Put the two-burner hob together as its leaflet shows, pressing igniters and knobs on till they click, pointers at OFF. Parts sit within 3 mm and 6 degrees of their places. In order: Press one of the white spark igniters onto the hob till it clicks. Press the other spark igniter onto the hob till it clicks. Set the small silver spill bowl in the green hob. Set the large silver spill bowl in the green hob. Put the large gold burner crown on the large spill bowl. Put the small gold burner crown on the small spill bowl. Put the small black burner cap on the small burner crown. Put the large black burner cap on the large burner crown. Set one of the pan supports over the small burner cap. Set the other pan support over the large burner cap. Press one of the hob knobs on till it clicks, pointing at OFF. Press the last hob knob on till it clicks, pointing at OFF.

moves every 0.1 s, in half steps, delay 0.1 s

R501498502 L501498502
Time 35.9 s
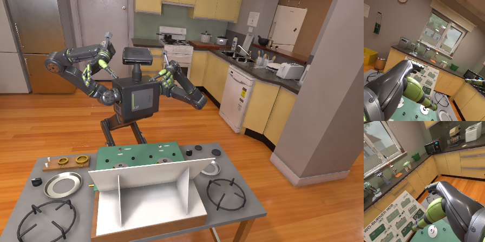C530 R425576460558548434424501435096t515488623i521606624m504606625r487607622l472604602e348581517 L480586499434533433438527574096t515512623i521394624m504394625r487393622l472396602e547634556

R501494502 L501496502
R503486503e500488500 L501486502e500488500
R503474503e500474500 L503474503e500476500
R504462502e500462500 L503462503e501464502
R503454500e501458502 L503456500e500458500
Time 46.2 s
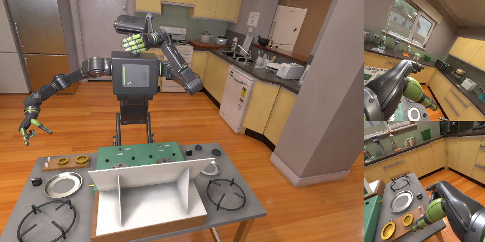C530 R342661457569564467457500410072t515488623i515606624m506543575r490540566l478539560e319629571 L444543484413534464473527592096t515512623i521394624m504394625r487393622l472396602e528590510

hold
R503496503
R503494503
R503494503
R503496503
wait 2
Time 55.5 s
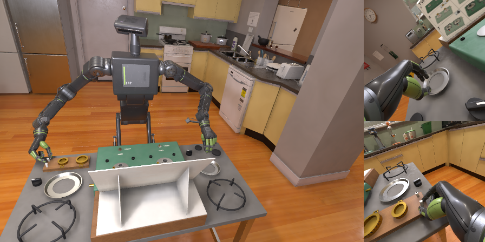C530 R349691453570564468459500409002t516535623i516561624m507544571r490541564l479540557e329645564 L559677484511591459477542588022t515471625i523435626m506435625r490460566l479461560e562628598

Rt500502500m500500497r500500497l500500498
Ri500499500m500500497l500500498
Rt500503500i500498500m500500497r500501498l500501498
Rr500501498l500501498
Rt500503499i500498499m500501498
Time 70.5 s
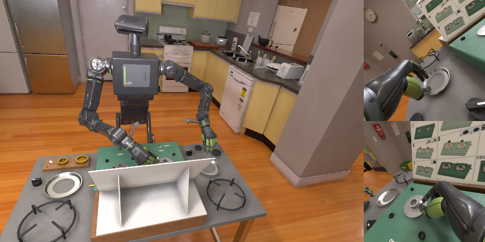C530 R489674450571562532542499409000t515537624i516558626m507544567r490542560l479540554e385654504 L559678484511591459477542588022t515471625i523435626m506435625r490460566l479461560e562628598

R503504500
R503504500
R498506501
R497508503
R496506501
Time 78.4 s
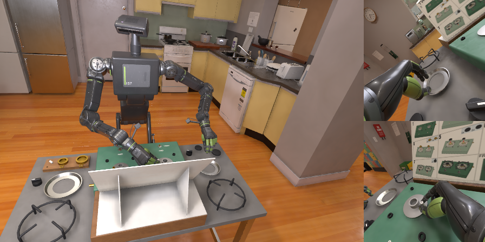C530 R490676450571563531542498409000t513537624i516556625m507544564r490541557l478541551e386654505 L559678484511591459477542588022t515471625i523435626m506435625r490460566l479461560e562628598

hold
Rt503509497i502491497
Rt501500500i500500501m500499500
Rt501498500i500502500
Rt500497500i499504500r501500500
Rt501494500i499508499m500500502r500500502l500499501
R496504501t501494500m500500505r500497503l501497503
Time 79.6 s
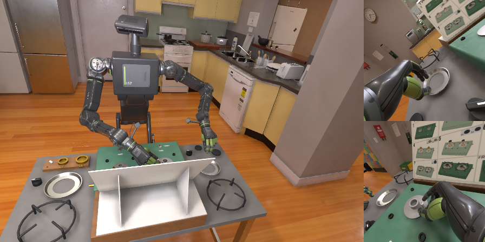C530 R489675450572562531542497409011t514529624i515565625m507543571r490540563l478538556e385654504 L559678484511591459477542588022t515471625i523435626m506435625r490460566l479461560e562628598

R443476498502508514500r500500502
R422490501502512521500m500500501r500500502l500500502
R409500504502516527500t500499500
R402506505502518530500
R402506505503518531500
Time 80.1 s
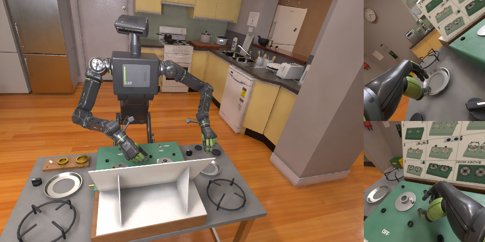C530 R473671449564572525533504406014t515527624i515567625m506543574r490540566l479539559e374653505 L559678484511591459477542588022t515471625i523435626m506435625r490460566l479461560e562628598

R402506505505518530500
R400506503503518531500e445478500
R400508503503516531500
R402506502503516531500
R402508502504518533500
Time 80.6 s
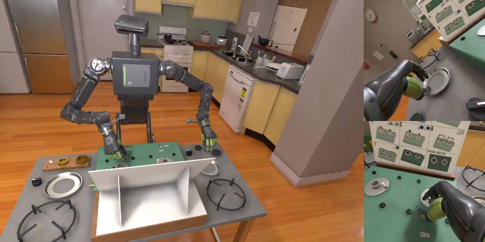C530 R445673449545588517513513402014t515526624i515567625m506543574r490540566l478539560e359649506 L559678484511591459477542588022t515471625i523435626m506435625r490460566l479461560e562628598

R402508502504518533500
R400508503503518531500
R400508503503518531500
R402508502503518531500
R403508500503518531500
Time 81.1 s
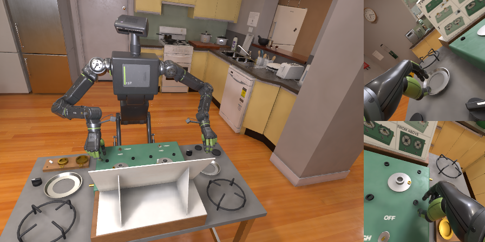C530 R418676449520597514492516402014t515526624i515567625m506543574r490540566l478539560e347643508 L559678484511591459477542588022t515471625i523435626m506435625r490460566l479461560e562628598

R403508503503518531500
R403508503504518533500
R402510502504518533500e471474503
R403512500503518531500
R403514500503520531500
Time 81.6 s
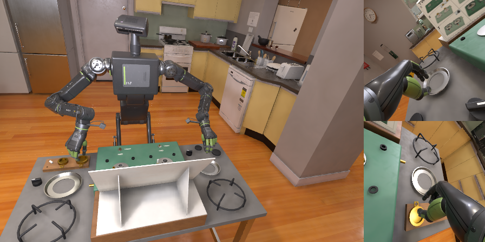C530 R390678450493598516470513405014t515526624i515567625m506543574r490540566l478539560e339637510 L559678484511591459477542588022t515471625i523435626m506435625r490460566l479461560e562628598

R403516500503520531500
R406516501502518530500
R409518501502516530500
R425516501501514526500
R446510501501510517500
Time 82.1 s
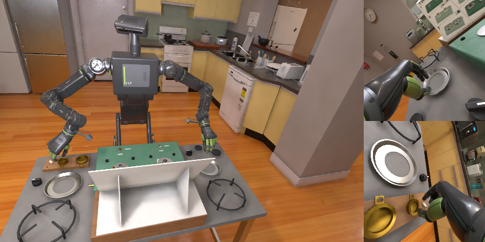C530 R364683450469593521452504413014t515526624i515567625m506543574r490540566l478539560e333633512 L559677484511591459477542588022t515471625i523435626m506435625r490460566l479461560e562628598

R467504502501506510500
R486500502
hold
R501498502500500500500
hold
hold
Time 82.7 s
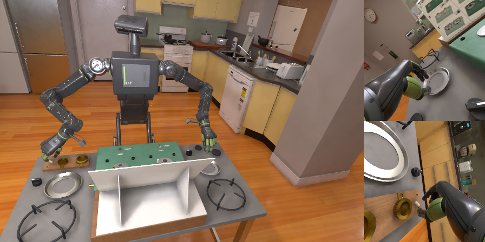C530 R355684450462589524447500415014t515526624i515567625m506543574r490540566l478539560e332633513 L559677484511591459477542588022t515471625i523435626m506435625r490460566l479461560e562628598

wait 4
R501500502
hold
hold
hold
R498506501504502507500
R497516500509504514500t500503500i500497500
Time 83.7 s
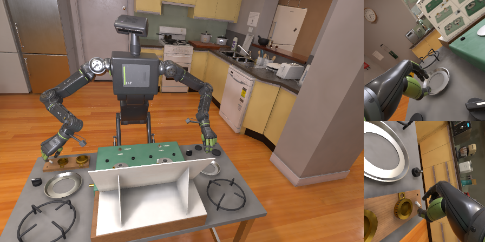C530 R356685450462589524447500415014t515526624i515567625m506543574r490540566l478539560e333633513 L559677484511591459477542588022t515471625i523435626m506435625r490460566l479461560e562628598

R496522498510504515500t500504499i500497499m500500499r500500499l501501499
R494520500508502512500t500502500i500498500m500501500r500500501l501500500
R496516501505502509500t500503500i500497500m500500499r500500499l500500499
R496514501502502506500t500500501i500500501m500500501r500500501l500500501
Rt500503499i500497499m500500499r500500499l500500499
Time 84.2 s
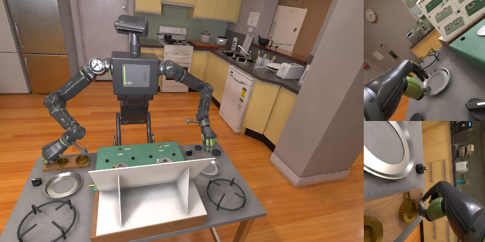C530 R354690450453582532444500417009t515530624i515564625m506544573r490540565l479539559e338636510 L559678484511591459477542588022t515471625i523435626m506435625r490460566l479461560e562628598

Rt500499500i499501500m500500501r500500501l500500501
Rt500504500i500497500
hold
hold
Rt501504500i501496500
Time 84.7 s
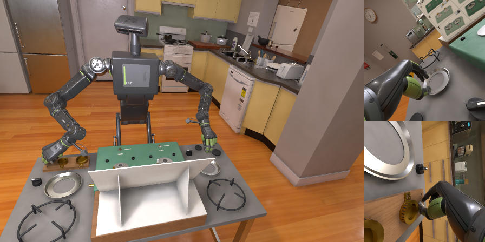C530 R354690449452582531444499417005t514533624i515562625m506543574r490540566l479539560e339637510 L559678484511591459477542588022t515471625i523435626m506435625r490460566l479461560e562628598

Rt501504500i501495500
Rt501504500
Rt500504500i501494500
Rt500504500i501493499
Rt500501500i501492499
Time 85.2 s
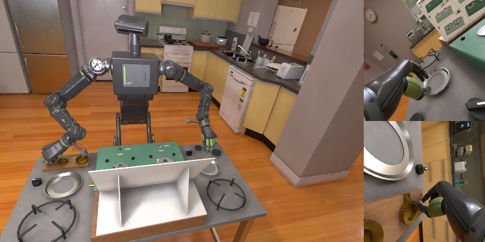C530 R354690449452582531444499417000t515538624i515560627m506543574r490540566l479539560e339637509 L559678484511591459477542588022t515471625i523435626m506435625r490460566l479461560e562628598

Rt500502499i501493498r500500499l500500499
Rt501505498i502491497m500500497r500500497l501500498
Ri501492497l501500497
Rt501506499i502491498m500500497r500500497
Rm500500497r500500497l500500498
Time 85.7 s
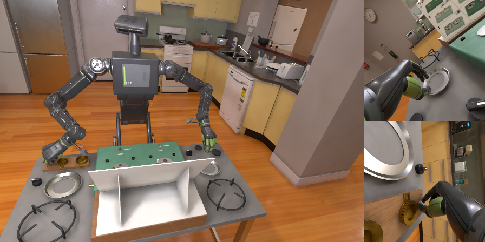C530 R354690449452582531444499417000t515539624i516558626m506544572r490540564l479539558e339637509 L559678484511591459477542588022t515471625i523435626m506435625r490460566l479461560e562628598

Rm500500497l500501498
Ri501492497m500500497r500501498
hold
hold
hold
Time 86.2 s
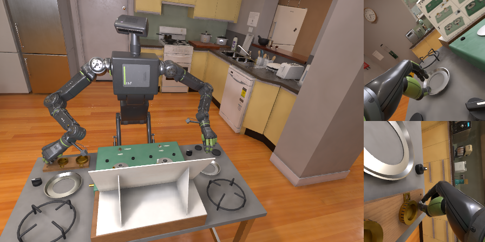C530 R354690449452582531444499417000t515539625i516558626m506544568r490541561l479540555e339637509 L559678484511591459477542588022t515471625i523435626m506435625r490460566l479461560e562628598

hold
Rt501503499i501496499
Rt499500500i500500501
Rt500498500i500502500
Rt500496500i499505499
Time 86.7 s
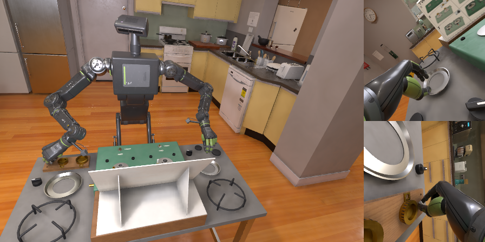C530 R354690449452582531444499417000t514538625i516558627m506544568r490541561l479540555e339637509 L559678484511591459477542588022t515471625i523435626m506435625r490460566l479461560e562628598

Rt500491500i499508499m500500502r500500501l500500501
Rt500492500i499508499r500500502l500500502
Rt501494500m500500502r500500504l500499503
Rt501496500i499506500m500500502r500499503
R497504503500502500500t502497500m500500502r500500502l500500502
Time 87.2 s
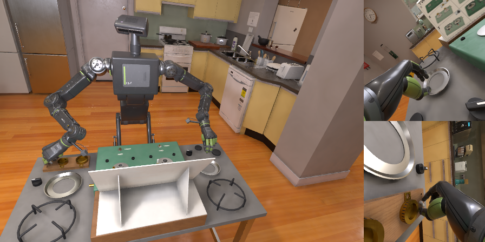C530 R354690449452582532444499417008t514531624i515565625m506544570r491541564l479539558e339637510 L559677484511591459477542588022t515471625i523435626m506435625r490460566l479461560e562628598

R497506503498508501500t502501499i500502500m500500504r499500502
R497506503497512503500t502505499i501498500m500500501r499500499l500500499
R497506503495514504500m500500498r500500497l500500497
R497508503497510503500
Ri500498500m500500497r500500497l501501498
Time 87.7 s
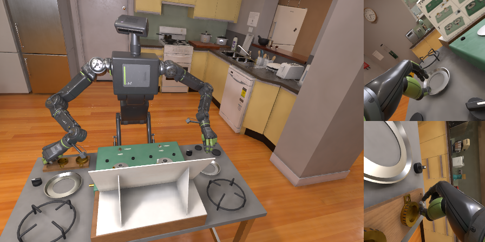C530 R354690449453582533437495422006t513533623i516564624m507544571r490540563l478539557e341638509 L559678484511591459477542588022t515471625i523435626m506435625r490460566l479461560e562628598

R497508505500502500500
Rm500500497r500501498l500501498
hold
hold
hold
hold
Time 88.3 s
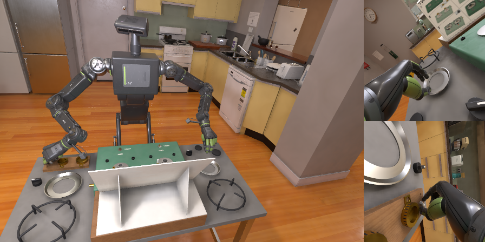C530 R354690449453582533437495423005t513534623i516564625m507544567r490541560l478541554e342639508 L559678484511591459477542588022t515471625i523435626m506435625r490460566l479461560e562628598

R492506506
R489506509e490492503
hold
R492508506
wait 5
R494500505
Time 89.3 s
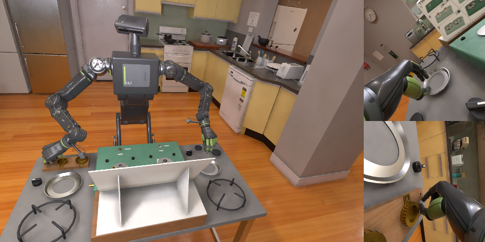C530 R354690450453582533437495423003t513535623i516563624m507543567r490541560l478541554e341638508 L559678484511591459477542588022t515471625i523435626m506435625r490460566l479461560e562628598

R494494505502500499500
R494492502506494495500
R498492501511490491500
R498492501512488490500
R500492500512488490500t500497501i500502501m499500507r500499506l501498505
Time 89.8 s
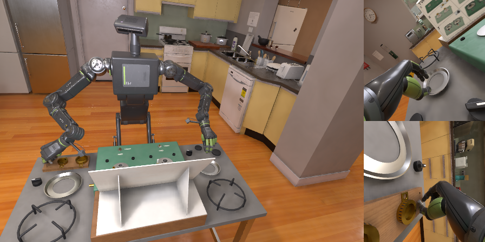C530 R353689450455582536440502420003t515535623i516563624m507543567r490541560l478541554e339636509 L559677484511591459477542588022t515471625i523435626m506435625r490460566l479461560e562628598

R500496500508492494500t500501500i500499500m500500505r500499504l501499504
Rt500501500m500500501r500500501l500500501
R498498501t500496501i499500500m500500502r500500502l500500502
Rl500500502
hold
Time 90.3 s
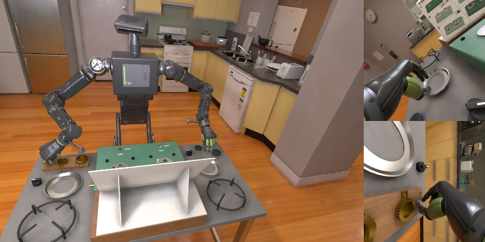C530 R353688450456581538444508417005t515533624i515563625m506543572r490540565l479539559e337635509 L559677484511591459477542588022t515471625i523435626m506435625r490460566l479461560e562628598

hold
hold
R497500500
R495504497
R496506498
R498506501
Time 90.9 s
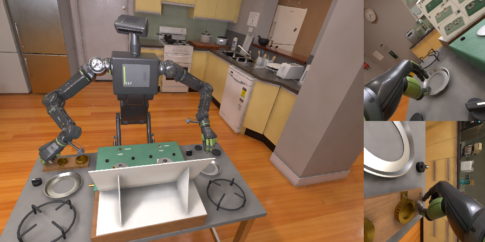C530 R352689450456582538444508417008t515530624i515564625m506543574r490540566l479539560e337635509 L559677484511591459477542588022t515471625i523435626m506435625r490460566l479461560e562628598

R498504501
hold
R500504503502500499500i500500501
hold
hold
R500504503
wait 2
Ri500501500
hold
R498498501500500500500
hold
Ri500501500
hold
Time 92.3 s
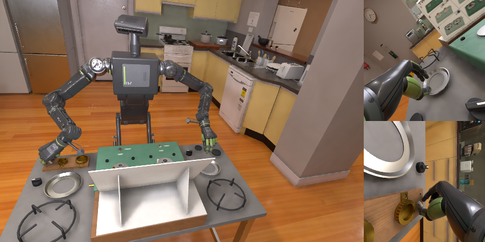C530 R352689449456581538444508417008t515530624i515563625m506543574r490540566l479539560e338635509 L559678484511591459477542588022t515471625i523435626m506435625r490460566l479461560e562628598

hold
R498502501
R498506501
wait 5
Ri500502501
hold
Ri499503501
R500506503
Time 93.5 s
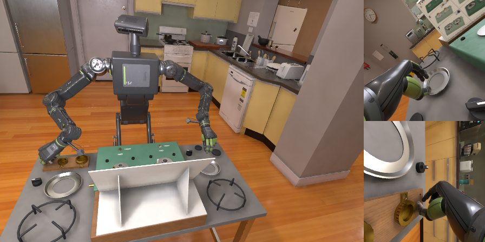C530 R352689449456581537444507418008t515530624i515562625m506543574r490540566l479539560e338635509 L559678484511591459477542588022t515471625i523435626m506435625r490460566l479461560e562628598

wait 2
R500506503496500501500
R501506504490500506500
R502506506486500509500i499504501
R501504504488500508500
R500504503
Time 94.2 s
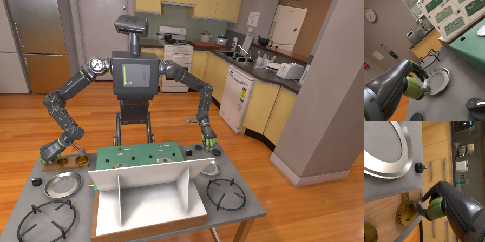C530 R352690449452582532444499417008t515530624i515563626m506543574r490540566l479539560e338636510 L559677484511591459477542588022t515471625i523435626m506435625r490460566l479461560e562628598

R498504504498500501500i500500499
Ri500498499
Rt502505500i501493499
Ri501495500
Ri501495500
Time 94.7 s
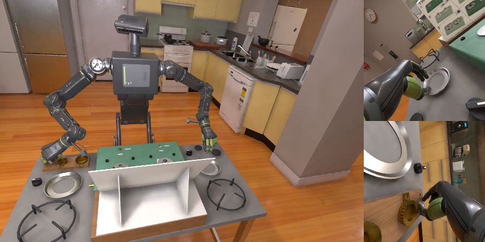C530 R353690449451582530444496417007t513531624i515563625m506543574r490540566l479539560e338636510 L559678484511591459477542588022t515471625i523435626m506435625r490460566l479461560e562628598

Rt502505500i501495500
R498504501t501505500i500495500
Rt501505500i500494500
Rt501501500
Rt502504499i501494498m500500499r500500499l500500499
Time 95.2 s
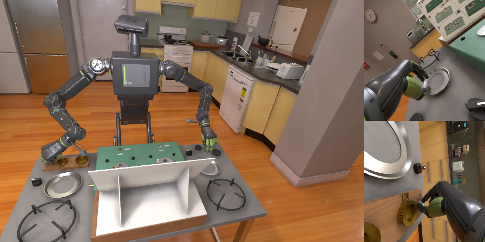C530 R353690449450582529444496417000t514537625i516558626m506543574r490540566l479539560e338636510 L559678484511591459477542588022t515471625i523435626m506435625r490460566l479461560e562628598

Rt502505498m500500497r500500497l500500498
Rt501507498i501493497l500500497
Rm500500497r500500497
Rt501506499i501492498m500500497r500501498l500500498
hold
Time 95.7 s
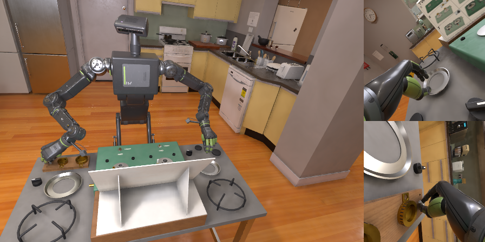C530 R352690449450582529444495417000t514538624i516557626m506543571r490540563l478540557e338636510 L559677484511591459477542588022t515471625i523435626m506435625r490460566l479461560e562628598

hold
hold
hold
R498500504
R498498504
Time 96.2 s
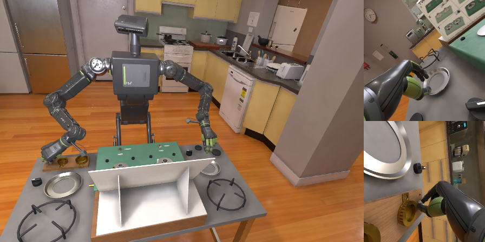C530 R353690449450582529444495417000t514538625i516557626m506543569r490541562l478540556e338636510 L559678484511591459477542588022t515471625i523435626m506435625r490460566l479461560e562628598

R498494501
R498490501
R498486501
R498484501
hold
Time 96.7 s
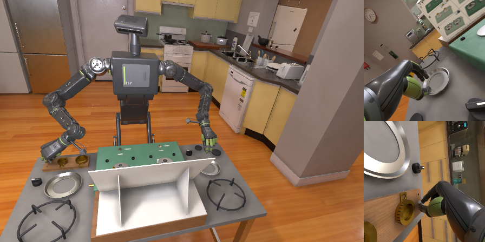C530 R352688450451582530444496417000t514537625i516556626m506543569r490541562l478540556e337636510 L559677484511591459477542588022t515471625i523435626m506435625r490460566l479461560e562628598

hold
R500498503
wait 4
R498484501496498493500
R500468503491496484500
R507460502487494475500
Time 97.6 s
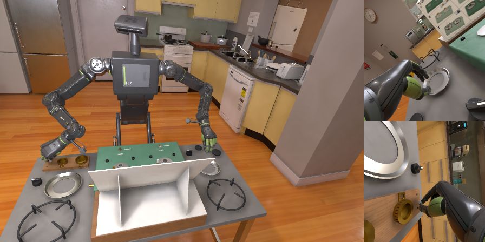C530 R352686450452583529444496417000t514537625i516556626m506543569r490541562l478540556e336635511 L559678484511591459477542588022t515471625i523435626m506435625r490460566l479461560e562628598

R518462500484492472500
R540470498484492469500
R559480495484492466500
R567486493483492467500
R570486493483494467500e500504506
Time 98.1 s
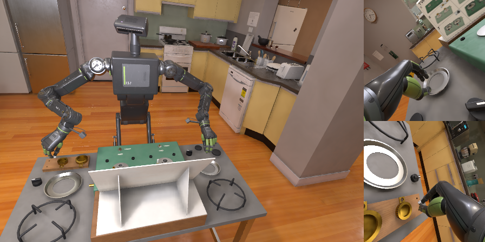C530 R361678448475596514449499414000t514537625i516556626m506543569r490541562l478540556e329630515 L559677484511591459477542588022t515471625i523435626m506435625r490460566l479461560e562628598

R569486494484494466500
R567486493483492465500
R567488493482492466500
R567488493483492467500
R567488493483492467500
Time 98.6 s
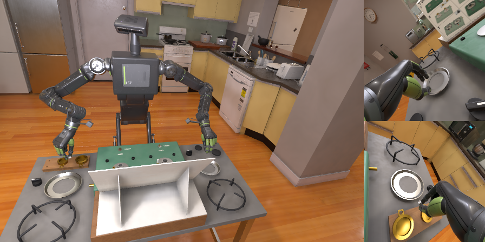C530 R382676445506600497455500411000t514537625i516556626m506543569r490541562l478540556e330633517 L559677484511591459477542588022t515471625i523435626m506435625r490460566l479461560e562628598

R567488493482492466500
R566488491482492466500
R566490491483492467500
R567490493483492467500e513524510
R567490493483492465500
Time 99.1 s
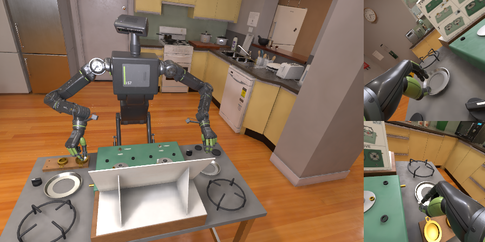C530 R401673442536592483462498408000t514537625i516556626m506543569r490541562l478540556e333639521 L559677484511591459477542588022t515471625i523435626m506435625r490460566l479461560e562628598

R566490491483492465500
R564492493483492467500
R566492491483494467500
R566492491482494466500
R566492491483492467500
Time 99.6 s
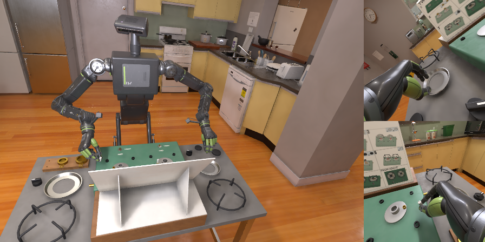C530 R421670439564572474468495406000t514537625i516556626m506543569r490541562l478540556e340649524 L559677484511591459477542588022t515471625i523435626m506435625r490460566l479461560e562628598

R562496492484492469500
R542508494489496478500
R519520497494498490500e520516512
R506514500e507506505
R500504503499500498500e503502503
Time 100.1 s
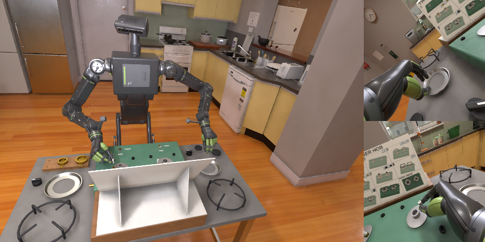C530 R436671437580553470471490405000t514537625i516556626m506543569r490541562l478540556e350657528 L559678484511591459477542588022t515471625i523435626m506435625r490460566l479461560e562628598

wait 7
R497498500
hold
hold
hold
R497502500503500500500
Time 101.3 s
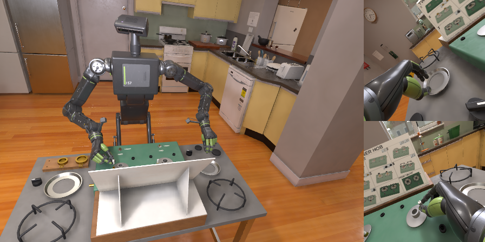C530 R436671437580552470471490405000t514537625i516556626m506543569r490541562l478540556e350657528 L559678484511591459477542588022t515471625i523435626m506435625r490460566l479461560e562628598

R496506498506500500500
R496508498506500500500
R497508500
hold
R498500501
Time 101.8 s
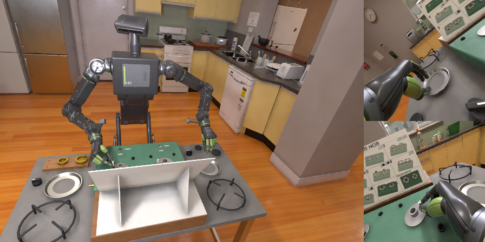C530 R435674436580554472471493405000t514537625i516556626m506543569r490541562l478540556e350657527 L559678484511591459477542588022t515471625i523435626m506435625r490460566l479461560e562628598

hold
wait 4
R500500500501500502500
R502504499
R502506496
R502506496
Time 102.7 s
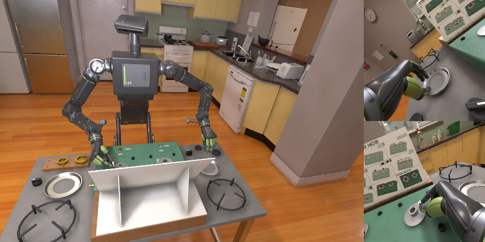C530 R436675436579554472471494404000t514537625i516556626m506543569r490541562l478540556e350657527 L559678484511591459477542588022t515471625i523435626m506435625r490460566l479461560e562628598

R500506500
R497508503
R497508503
Rr500500499l501501499
hold
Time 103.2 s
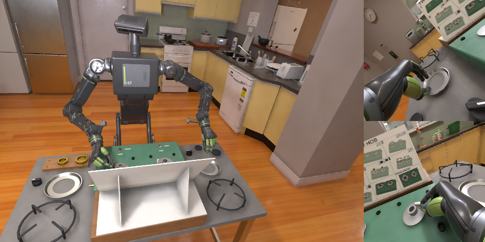C530 R436676436579554472471493404000t515540624i517552625m506543568r490541562l478540556e351657527 L559678484511591459477542588022t515471625i523435626m506435625r490460566l479461560e562628598

hold
hold
hold
hold
hold
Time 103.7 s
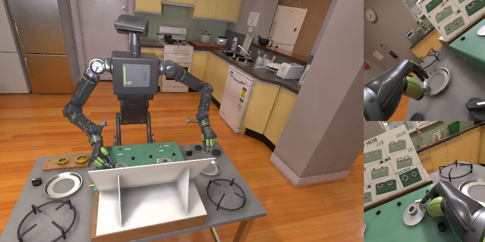C530 R436676436579554472471493404000t515540624i517552625m506543568r490541561l479540555e351657527 L559678484511591459477542588022t515471625i523435626m506435625r490460566l479461560e562628598

hold
R497486500504496507500
R497476500507490515500t500502499i500499499l500500501
R500478494512484521500t500497500i499504500m500500503r500500502l500499502
R505488488515480527500t500493500i499508500m500500502r500499505l500499504
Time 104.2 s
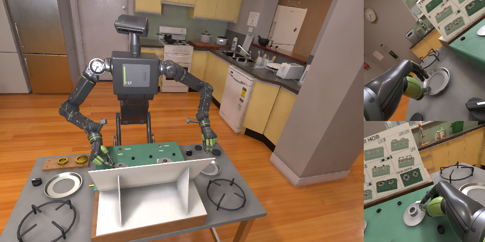C530 R436674436576561478476495403000t515540624i517553625m506543569r490541561l479540555e349654523 L559678484511591459477542588022t515471625i523435626m506435625r490460566l479461560e562628598

R509494482515478527500t500492500i499508500m500500502l500499504
R511496483515478527500m500500502l500500502
R511498483513480528500m500500502l500500501
R513498481513480528500i500501501m500500502
R513498481513478528500m500500502
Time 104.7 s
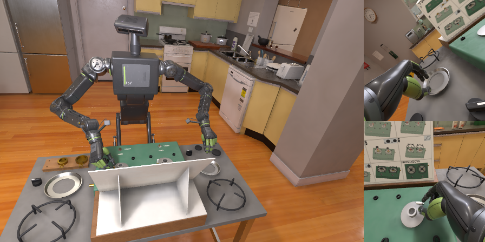C530 R438674432560580501495505400005t515532624i516561625m506543573r491540566l479539559e349641505 L559678484511591459477542588022t515471625i523435626m506435625r490460566l479461560e562628598

R513498481513480528500
R510498487511484522500
R508498491507488515500
R503498497505494509500
hold
